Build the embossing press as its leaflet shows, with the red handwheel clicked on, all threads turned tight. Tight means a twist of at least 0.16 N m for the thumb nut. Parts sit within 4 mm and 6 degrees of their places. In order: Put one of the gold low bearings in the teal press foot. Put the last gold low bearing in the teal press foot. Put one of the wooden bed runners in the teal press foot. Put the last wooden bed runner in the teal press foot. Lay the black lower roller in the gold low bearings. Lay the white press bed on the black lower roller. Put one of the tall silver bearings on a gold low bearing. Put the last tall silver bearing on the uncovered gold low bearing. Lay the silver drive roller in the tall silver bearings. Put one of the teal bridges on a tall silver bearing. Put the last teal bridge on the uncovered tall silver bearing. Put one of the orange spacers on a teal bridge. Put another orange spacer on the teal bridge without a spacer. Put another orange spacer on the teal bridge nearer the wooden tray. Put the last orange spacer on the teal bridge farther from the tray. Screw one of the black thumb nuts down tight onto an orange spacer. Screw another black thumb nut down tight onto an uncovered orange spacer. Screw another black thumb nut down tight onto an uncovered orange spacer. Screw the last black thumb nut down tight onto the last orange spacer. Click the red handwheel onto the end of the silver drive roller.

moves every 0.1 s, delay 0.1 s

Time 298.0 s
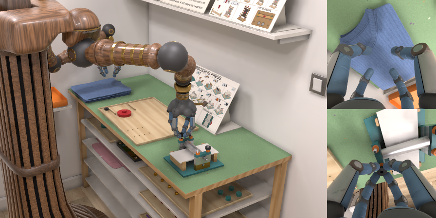C523 R523725695500600500443500418020t500481679i520499679m501520679r481500679e508606604 L415724907500600500563500422070t500545679i545500679m500455679r455500679e335691851

hold
R499502500
R500505500
R500505499500504500500
R499503499500509500500
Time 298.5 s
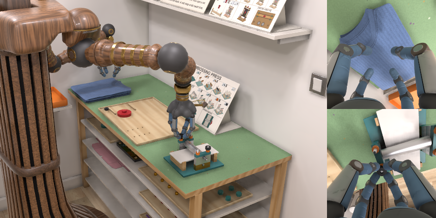C523 R523727695500600500443500418020t500481679i520499679m501520679r481500679e508607604 L415724907500600500563500422070t500545679i545500679m500455679r455500679e335691851

R499501499500520500500e502503503
R499501499500532500500
R499501499500540500500
R499501499500545500500
R499501499500547500500i487502493m498487493r512498494
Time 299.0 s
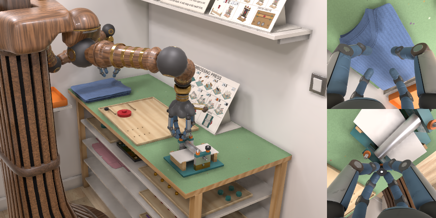C523 R523727695500600500408500460020t500481679i520498679m501520679r481501679e507610603 L415724907500600500563500422070t500545679i545500679m500455679r455500679e335691851

R499501500500547500500e500513499
R499501500499547500500
R499501500500547500500
R499501500500547500500
R498501500500547500500
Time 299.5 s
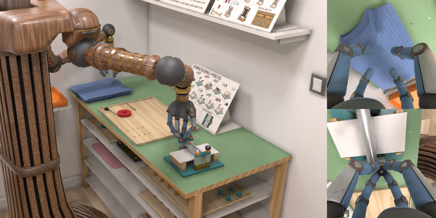C523 R523727695500600500412500548020t500481679i520499679m501520679r481500679e506617600 L415724907500600500563500422070t500545679i545500679m500455679r455500679e335691851

R499501500500547500500e498516497
R499501500500546500500
R498501500500546500500
R499501500500547500500e497517497
R499501500500547500500
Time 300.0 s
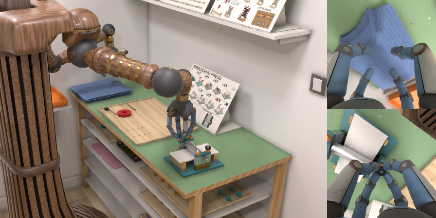C523 R523727695500600500483500598020t500480679i520499678m501520678r481500679e503626597 L415724907500600500563500422070t500545679i545500679m500455679r455500679e335691851

R499501500500547500500e497518498
R499501500500548500500
R499501500500549500500
R499501500500549500500e495521498
R499501500500549500500
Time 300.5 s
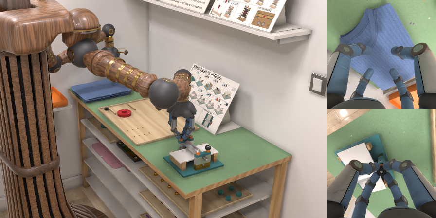C523 R523727695500600500568500573020t500480679i520499678m501520678r481500679e501636595 L415724907500600500563500422070t500545679i545500679m500455679r455500679e335691851

R499501500500549500500e495521500
R499501500500549500500
R499501500500549499500e494522500
R499501500500549499500
R499501500500549500500e493525502
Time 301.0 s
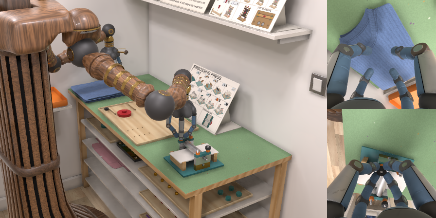C523 R523727695500600500599500487020t500480679i520499678m501520678r481500679e497647595 L415724907500600500563500422070t500545679i545500679m500455679r455500679e335691851

R499501500501549500500
R499501500500549500500e493524504
R499501500500549500500
R499501500500546499500e493524506
R499500500500528499500
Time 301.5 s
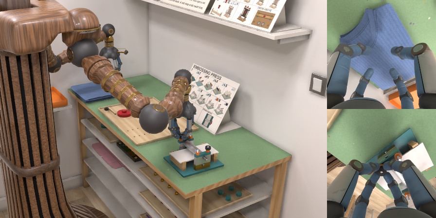C523 R523727695499600500556500417020t500481679i520499678m501520678r481500679e492661596 L415724907500600500563500422070t500545679i545500679m500455679r455500679e335691851

R499501500500509500500
R499501500500502500500
hold
hold
R499501500500498500500t500507496i491502495m498490495r509498495
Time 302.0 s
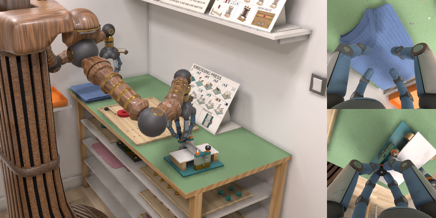C523 R523727695500600500533500406020t500481679i520499678m501520679r481500679e491664596 L415724907500600500563500422070t500545679i545500679m500455679r455500679e335691851

R499501500500495500500t500502499i497501499m499497499r503499499
R499500500500489500500t500499500i501500500m500501500r499500500
R499500500500482500500t500499500r499500500
R499501499500469500500t500498500i502499500m501501500r498500500e508482499
R499501499500457500500t500497500i502499500m501502500r498500500
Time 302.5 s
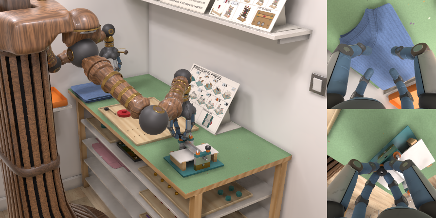C523 R523727695500600500554500416023t500479679i522500679m500522679r479500679e492662596 L415724907500600500563500422070t500545679i545500679m500455679r455500679e335691851

R499500500501453500500t500496500i504499500m501504500r496501500
R499499500501452500500m501504499e509477499
R500498499500452500500i501500500m500502500
R499499499500452500500i500501500r499500500
R499499499500452500500i500501500e509477502
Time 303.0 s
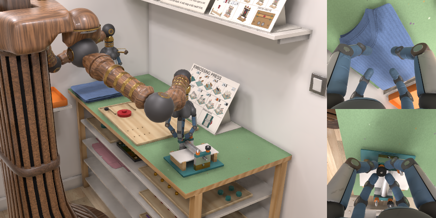C523 R523728695500600500600500492032t500475679i525499679m501526679r475500679e496649595 L415724907500600500563500422070t500545679i545500679m500455679r455500679e335691851

R499499500500452500500
R500499500500452501500
R499499499500452501500e507481502
R499499499501452500500
R499499500501452500500e507481505
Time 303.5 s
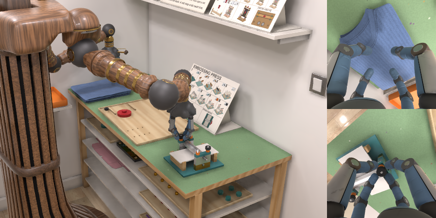C523 R523728695500600500565500576032t500475679i525500679m501526679r475500679e500637596 L415724907500600500563500422070t500545679i545500679m500455679r455500679e335691851

R499499499500452500500
R499499499500452500500
R499499500500452500500e507483506
R499499500500453500500
R499499499500454500500
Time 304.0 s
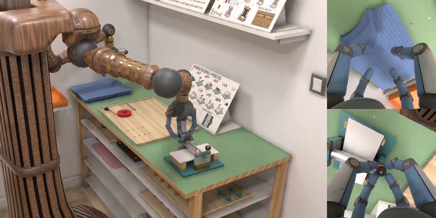C523 R523728695500600500477500597032t500475679i525500679m501526679r475500679e503627597 L415724907500600500563500422070t500545679i545500679m500455679r455500679e335691851

R500499499500454500500e506483506
R499500500500454500500
R499499500500454500500
R499499499500454500500e505486507
R499499499500454500500
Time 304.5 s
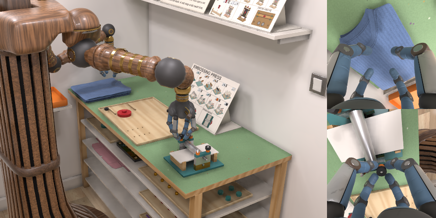C523 R523728695500600500409500542032t500475679i525500679m501526679r475500679e506618600 L415724907500600500563500422070t500545679i545500679m500455679r455500679e335691851

R499499500501454500500
R499499499501455500500e503489506
R499499499500455500500
R499499499500454500500
R499499500500454500500e505488509
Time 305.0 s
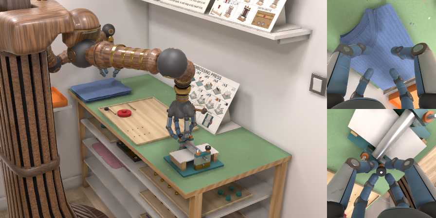C523 R523728695500600500410500456032t500475679i525500679m501526679r475500679e507611603 L415724907500600500563500422070t500545679i545500679m500455679r455500679e335691851

R499499500500454500500
R499499500501455500500
R500499499501470500500
hold
R499500499500499500500
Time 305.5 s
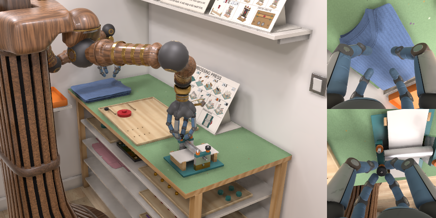C523 R523727695500600500462500408032t500475679i525500679m501526679r475500679e508605605 L415724907500600500563500422070t500545679i545500679m500455679r455500679e335691851

hold
Rt500502500i498500500m499498500r502500500
R499499500500502500500t500505500i495500500m499494500r505500500
R499499500500504500500r505500500
R499499499500509500500t500505500i495500500m500494500r506500500e502500503
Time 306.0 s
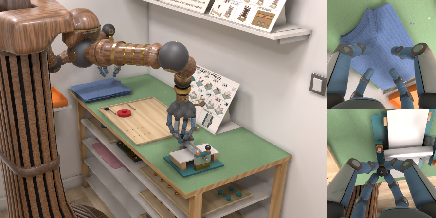C523 R523728695500600500460500408026t500478679i523500679m500523679r477500679e508606605 L415724907500600500563500422070t500545679i545500679m500455679r455500679e335691851

R499499499500515500500t500501500i499500500m500494500r506500500
R499500499500527500500t500502499i497501498m500497498r503500498
R499500499500540500500t500505497i492501496m500492495r507500495
R500500500500545499500t500509495i487501493m500488493r511500493e500511498
R500500500500546500500t500510495i486501493m500486493r514500493
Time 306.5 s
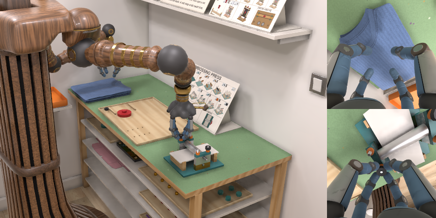C523 R523728695500600500420500440021t500479679i521499679m500520679r480500679e508608604 L415724907500600500563500422070t500545679i545500679m500455679r455500679e335691851

R499499499500546500500m500486493
R499499499499546500500
R499499499500546500500r513500493e499512498
R499499499500546500500
R499499500500546500500
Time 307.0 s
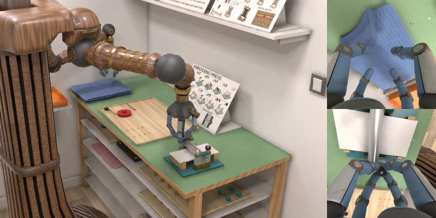C523 R523728695500600500403500525020t500480679i520500679m500520679r480500679e506615601 L415724907500600500563500422070t500545679i545500679m500455679r455500679e335691851

R499499500500546500500e499514499
R499499499500546500500
R499499499499546500500
R499499500499547500500e499517499
R499499500500548500500
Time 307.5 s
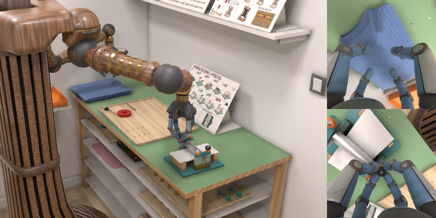C523 R523728695500600500460500592020t500480679i520500679m500520679r481500679e504623598 L415724907500600500563500422070t500545679i545500679m500455679r455500679e335691851

R498499500500548500500e497516497
R498499500500548500500
R499499500500548500500
R499499500500548500500e496518498
R499499500500548500500
